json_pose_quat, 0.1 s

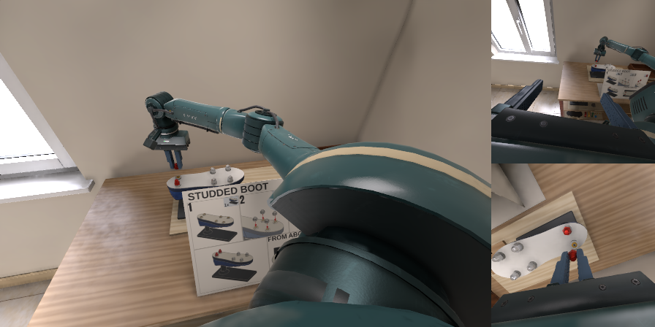R 583 -360 214, 0 1 -100, 81 58 1, 15. L 267 311 600, 64 -62 -45, -74 -66 -13, 110. Base. Head -54 38. Camera 80 -69 633, 46 -64 -62, -81 -59 0
{"right": {"position": [0.583, -0.360, 0.214], "rotation": [0.003, -0.458, -0.889, -0.006], "gripper": 0.015}, "left": {"position": [0.267, 0.311, 0.600], "rotation": [0.161, 0.764, -0.377, 0.499], "gripper": 0.110}, "base": [0.000, 0.000, 0.000], "head": [-0.943, 0.663]}

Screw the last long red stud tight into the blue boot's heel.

{"right": {"position": [0.585, -0.359, 0.214], "rotation": [0.001, -0.448, -0.894, -0.008], "gripper": 0.000}, "left": {"position": [0.266, 0.311, 0.600]}}
